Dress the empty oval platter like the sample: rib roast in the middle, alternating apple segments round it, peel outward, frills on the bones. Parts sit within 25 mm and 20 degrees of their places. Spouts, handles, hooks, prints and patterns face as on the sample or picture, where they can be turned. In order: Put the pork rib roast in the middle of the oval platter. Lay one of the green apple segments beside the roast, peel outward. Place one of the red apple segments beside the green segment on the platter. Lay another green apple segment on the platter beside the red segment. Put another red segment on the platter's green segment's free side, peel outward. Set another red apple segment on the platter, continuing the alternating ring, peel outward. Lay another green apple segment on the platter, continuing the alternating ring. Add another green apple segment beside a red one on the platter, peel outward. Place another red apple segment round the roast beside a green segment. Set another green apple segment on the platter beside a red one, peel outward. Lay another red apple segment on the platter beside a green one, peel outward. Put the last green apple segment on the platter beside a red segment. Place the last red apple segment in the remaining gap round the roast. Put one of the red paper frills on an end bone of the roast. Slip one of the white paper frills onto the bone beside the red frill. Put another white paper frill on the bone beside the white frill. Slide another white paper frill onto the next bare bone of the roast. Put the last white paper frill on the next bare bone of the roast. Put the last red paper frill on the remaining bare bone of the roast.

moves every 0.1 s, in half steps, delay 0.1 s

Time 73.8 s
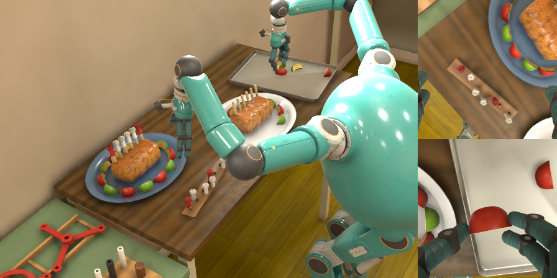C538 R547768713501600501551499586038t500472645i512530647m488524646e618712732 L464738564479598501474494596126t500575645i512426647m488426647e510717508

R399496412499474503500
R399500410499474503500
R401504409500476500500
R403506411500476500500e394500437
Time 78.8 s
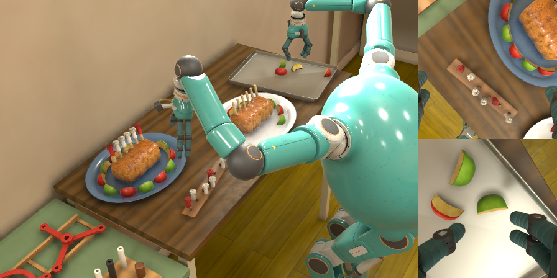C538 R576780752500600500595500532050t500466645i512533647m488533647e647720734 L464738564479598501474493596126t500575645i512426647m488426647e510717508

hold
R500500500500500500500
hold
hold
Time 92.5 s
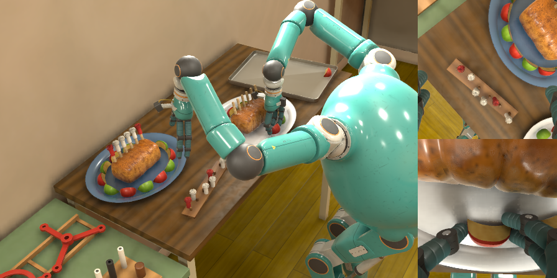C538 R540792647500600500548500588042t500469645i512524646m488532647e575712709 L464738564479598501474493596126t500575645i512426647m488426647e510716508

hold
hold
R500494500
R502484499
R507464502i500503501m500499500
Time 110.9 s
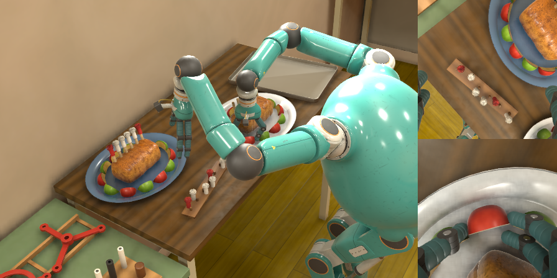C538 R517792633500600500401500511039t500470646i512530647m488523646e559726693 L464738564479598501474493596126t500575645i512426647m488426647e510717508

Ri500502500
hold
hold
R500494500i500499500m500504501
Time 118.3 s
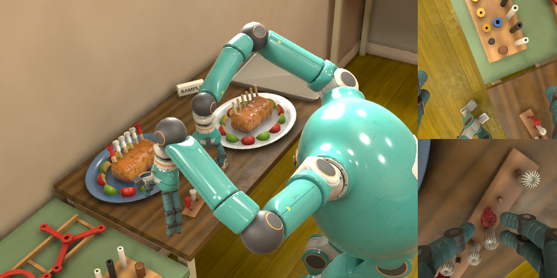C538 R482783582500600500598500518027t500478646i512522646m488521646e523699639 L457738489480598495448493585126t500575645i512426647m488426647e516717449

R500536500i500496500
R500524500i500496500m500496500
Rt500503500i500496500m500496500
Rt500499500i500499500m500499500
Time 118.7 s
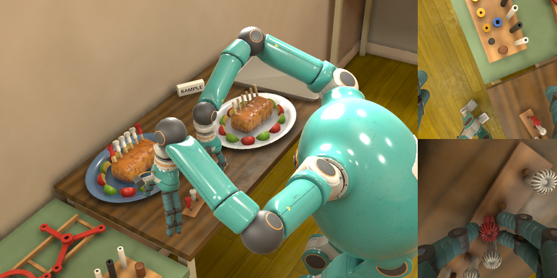C538 R483789582500600500598500518017t500484645i512518646m488517646e521702639 L457738489480598495448493585126t500575645i512426647m488426647e516717449

Rt500503499i500498499m500498499
Rt500503500i500498500m500497500
Rt500504500i500496500m500496500
Rt500503501i500497501m500497501
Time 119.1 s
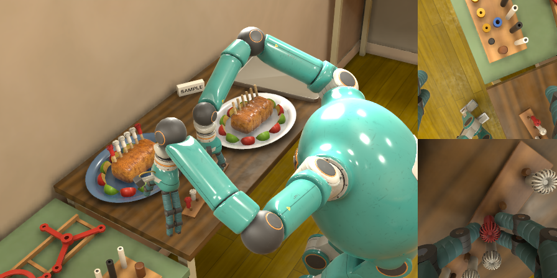C538 R483788582500600500598500518011t500486645i512515646m488514646e521702639 L457738489480598495448493585126t500575645i512426647m488426647e516717449

Rt500504500i500496500m500496500
Rt500504500i500496500m500496500
Rt500505500i500495500m500495500
Rt500501500i500499500m500499500
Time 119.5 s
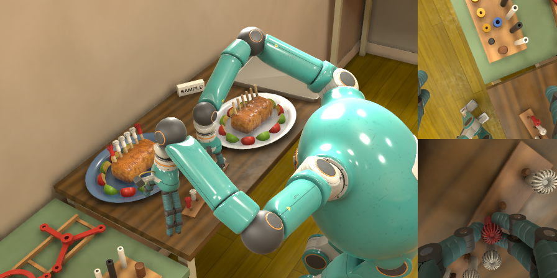C538 R483788582500600500598500518005t500489646i512512647m488511647e521702639 L457738489480598495448493585126t500575645i512426647m488426647e516717449

Rt500504498i500497499m500498499
Ri500497498
Rt500506497i500495498m500496498
Rt500505498
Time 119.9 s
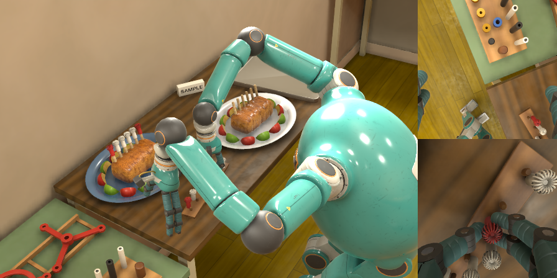C538 R483788582500600500598500518004t500490645i512512647m488510646e521702639 L457738489480598495448493585126t500575645i512426647m488426647e516717449

Rm500496499
hold
R500498500
R500494500
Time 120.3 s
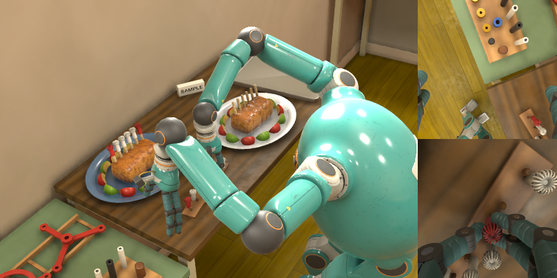C538 R483788582500600500598500518003t500490645i512512647m488509646e521702639 L457738489480598495448493585126t500575645i512426647m488426647e516717449

R501482502e507486496
R501464504
R505450522
R514440550500502500500
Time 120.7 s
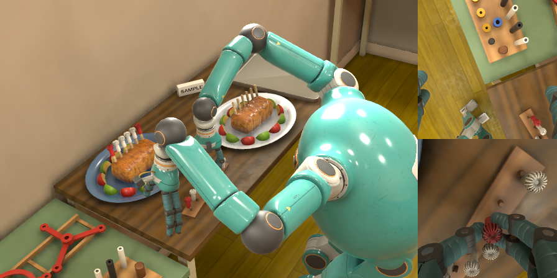C538 R483781584500600500598500518003t500490645i512512647m488509646e524698641 L457738489480598495448493585126t500575645i512426647m488426647e516717449

R521440579499508498500
R525440601499518496500
R529444614498528492500e557494604
R532448618497538490500e559510607
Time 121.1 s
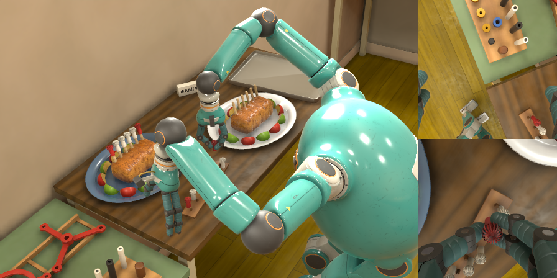C538 R489768605502600498600498506003t500490645i512512647m488509646e535693659 L457738489480598495448493585126t500575645i512426647m488426647e516717449

R531452620496544489500e563518600
R529452621496546489500e566514584
R532454622498546488500e564524578
R531456620498546488500
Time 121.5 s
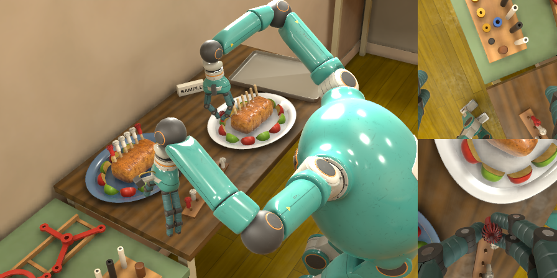C538 R496758631509599493596490472003t500490645i512512647m488509646e550697679 L457738489480598495448493585126t500575645i512426647m488426647e516717449

R527466615500544485500
R526472603500540487500
R520486578501534489500
R512504546502522493500
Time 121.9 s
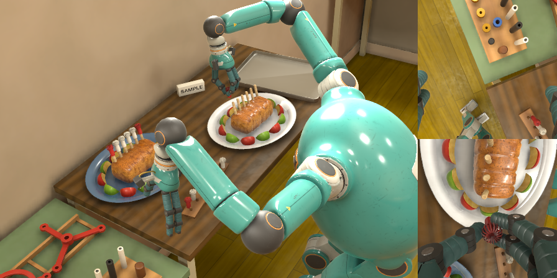C538 R502752653515598488582481445003t500490645i512512647m488509646e561701689 L457738489480598495448493585126t500575645i512426647m488426647e516717449

R505512522503512495500
R500508506
hold
hold
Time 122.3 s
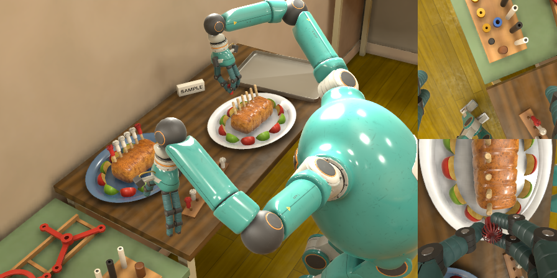C538 R502754656516598488578480441003t500490645i512512647m488509646e561702689 L457738489480598495448493585126t500575645i512426647m488426647e516717449

R500500500
R500502500
R500508500498502501500
R502516499498504501500
R503524497
R505528496
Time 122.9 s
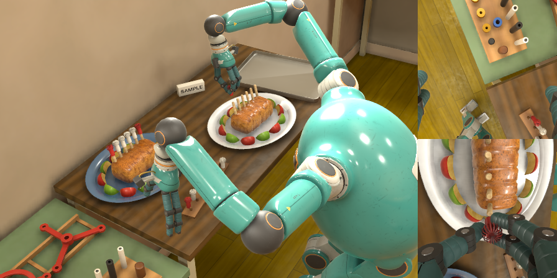C538 R503756655516598487577480440003t500490645i512512647m488509646e562703690 L457738489480598495448493585126t500575645i512426647m488426647e516717449

R505530496e505502503
R505532496
R506530494
R505526496
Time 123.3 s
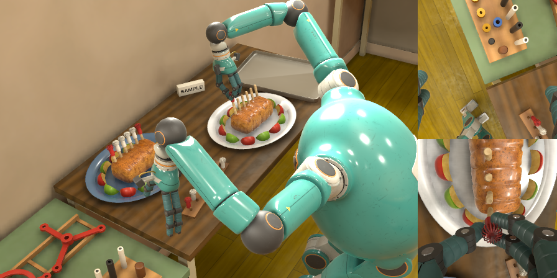C538 R504763654516598487577480440003t500490645i512512647m488509646e562704691 L457738489480598495448493585126t500575645i512426647m488426647e516717449

R503518497
R503512497t500502499i500497499m500499499
Rt500501500i500501500m500501500
Rt500499500i500502500m500502500
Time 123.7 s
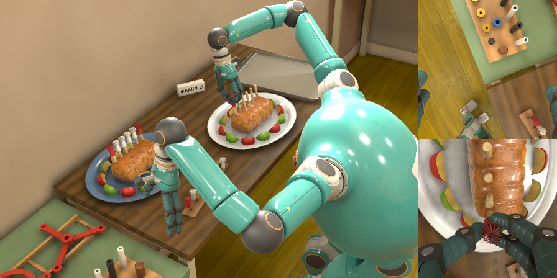C538 R504767654516598487577480440003t500490645i512512647m488509646e562705692 L457738489480598495448493585126t500575645i512426647m488426647e516717449

Rt500497500i500503500m500503500
Rt500496500i500504500m500504500
Rt500494500i500505500m500506500
Ri500503500
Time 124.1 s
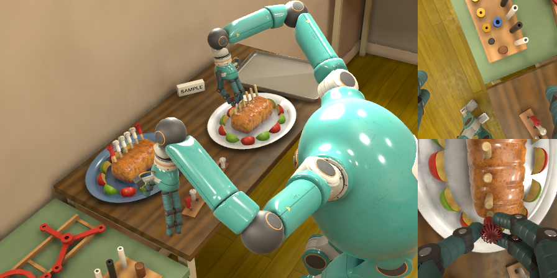C538 R505767654516598487577480440010t500486646i512515647m488512646e562705692 L457738489480598495448493585126t500575645i512426647m488426647e516717449

Ri500501500
hold
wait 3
R499492503t500495500i500504500m500505500
R497480503
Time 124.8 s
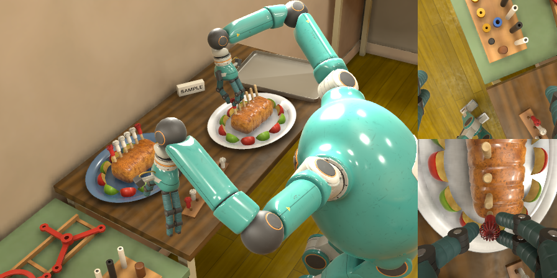C538 R505766654516598487577480440018t500482646i512517647m488517646e562705692 L457738489480598495448493585126t500575645i512426647m488426647e516717449

R492462502i500504500
R491450497
R489458472
R487476439
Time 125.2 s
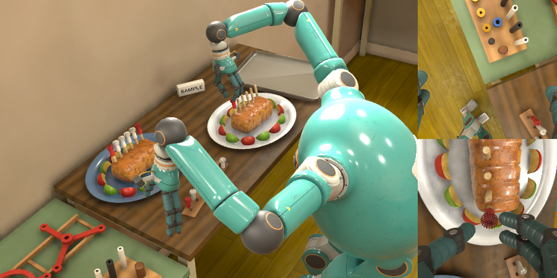C538 R503758653516598487577480440027t500478646i512521647m488521646e561702689 L457738489480598495448493585126t500575645i512426647m488426647e516717449

R484502409503500501500e459474462
R482518388504500505500e450474453
R483528379505500509500e445476446
R483534378507500510500
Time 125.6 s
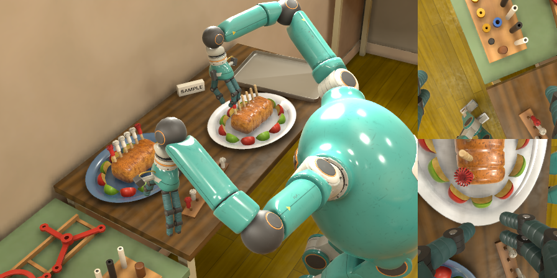C538 R499759633513599489578483439027t500477646i512522647m488521646e550697679 L457738489480598495448494585126t500575645i512426647m488426647e516717449

R483536379508500512500
R485538383508500512500
R485540398508498512500
R487538416507498510500e458490427
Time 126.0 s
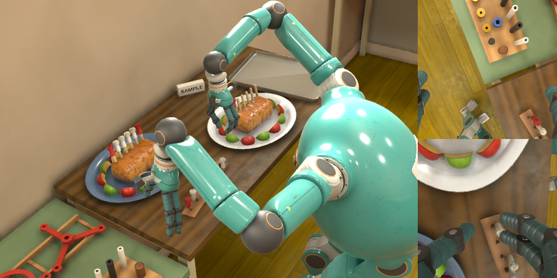C538 R495767607505600496579494439027t500478646i512522647m488521646e537694663 L457738489480598495448494585126t500575645i512426647m488426647e516717449

R492534448505500509500
R497526476
R500516494501500502500
R500506500
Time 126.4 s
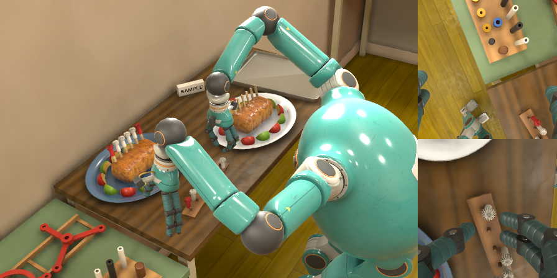C538 R494773597500600500579500439027t500478646i512522647m488521646e533693656 L457738489480598495448494585126t500575645i512426647m488426647e516717449

hold
hold
R499508498
R499518496
R499532496
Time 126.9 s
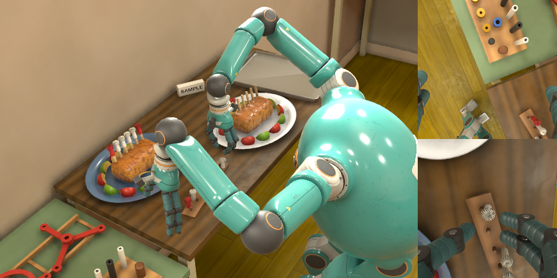C538 R494775597500600500579500439027t500477646i512522647m488521646e532694655 L457738489480598495448493585126t500575645i512426647m488426647e516717449

R499544498
R498550501
R499548503t500505500i500496500m500496500
R500536500i500495500
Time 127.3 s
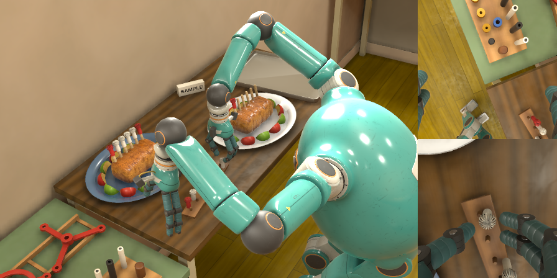C538 R493784597500600500579500439027t500478646i512522647m488521646e529698655 L457738489480598495448493585126t500575645i512426647m488426647e516717449

R500522500t500505500i500495500m500496500
R500512500t500504500i500495500m500496500
Rt500504499i500497499m500498500
Rt500501500i500498500m500498500
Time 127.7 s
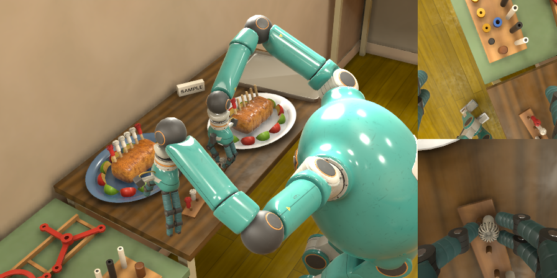C538 R493789597500600500579500439015t500484646i512516647m488516646e528699654 L457738489480598495448493585126t500575645i512426647m488426647e516717449

Rt500503499i500498499
Rt500503500i500498500m500497500
Rt500504500i500496500m500496500
Rt500504500m500496500
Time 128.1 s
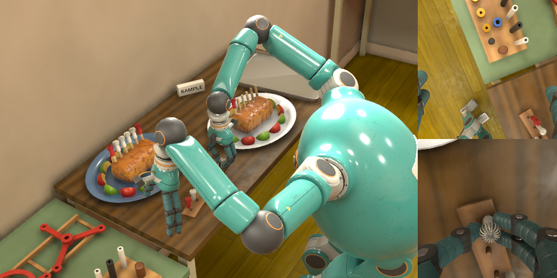C538 R493789597500600500579500439010t500487645i512513646m488514646e528699654 L457738489480598495448493585126t500575645i512426647m488426647e516717449

Rt500504500i500496500m500495500
Rt500504500i500495500m500495500
Rt500499500m500499500
Ri500495500m500501500
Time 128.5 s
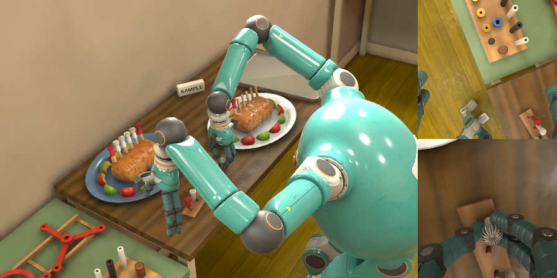C538 R493788597500600500579500439004t500490646i512510647m488511647e528699654 L457738489480598495448493585126t500575645i512426647m488426647e516717449

Rt500502499i500499499m500498499
Rt500507498i500497498m500495498
hold
hold
